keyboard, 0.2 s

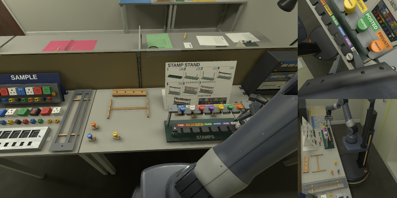R 450 571 326, -33 94 8, 24 0 97, 36. Head -3 50. Camera 717, 0 77 64, 100 0 0

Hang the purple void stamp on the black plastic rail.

> a8 r43 s3 q13 z2
